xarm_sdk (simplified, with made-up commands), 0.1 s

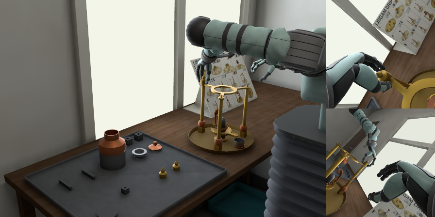R 440 -250 241, 34 62 -71, 46 55 70, 44, tips 12 11 105, 20 68 106, 6 67 105. L 550 -3 246, -1 0 -100, -94 35 1, 31, tips 13 -17 104, 20 -61 105, 5 -61 105. Base. Camera -377 1195 698, 65 -67 -36, -72 -70 0
right.set_servo_cartesian([440.1, -250.5, 241.2, 135.6, -5.8, 145.4])
right.set_gripper_position(462)
right.move_thumb(12.3, 11.2, 105.1)
right.move_index(19.7, 67.7, 105.6)
right.move_middle(5.5, 67.5, 105.3)
left.set_servo_cartesian([550.1, -2.6, 246.2, 179.3, -0.3, -110.2])
left.set_gripper_position(329)
left.move_thumb(12.8, -17.4, 104.4)
left.move_index(20.1, -61.1, 105.2)
left.move_middle(4.7, -61.2, 104.7)
base.move(0.0, 0.0, 0.0)

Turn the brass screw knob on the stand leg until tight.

right.set_servo_cartesian([440.3, -250.1, 241.4, 135.7, -5.8, 145.4])
right.move_thumb(12.4, 11.0, 105.1)
right.move_index(19.7, 67.9, 105.6)
left.set_servo_cartesian([551.3, -2.7, 246.6, 179.8, -0.1, -85.2])
left.set_gripper_position(328)
left.move_thumb(12.4, -17.0, 104.4)
left.move_index(20.0, -60.4, 105.2)
left.move_middle(4.7, -61.4, 104.6)
base.move(0.0, 0.1, 0.0)
